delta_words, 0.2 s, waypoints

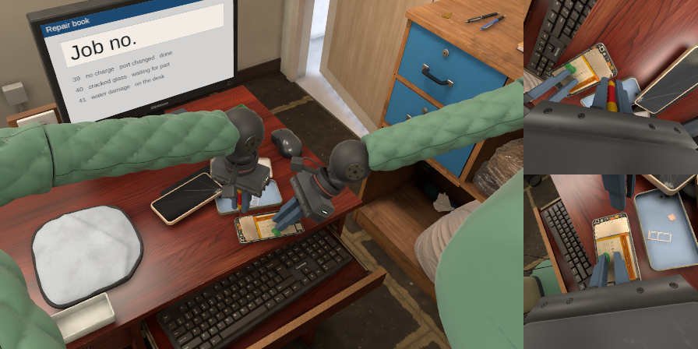R 72 803 649, -65 74 -18, -26 0 96, 13. L -15 764 662, 1 100 1, -90 0 44, 13. Base. Camera 824, 3 71 70, 100 -4 0

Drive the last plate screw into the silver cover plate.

R down 6 near 1 tipright 1 L right 0 ccw 28 close 13 B500500499
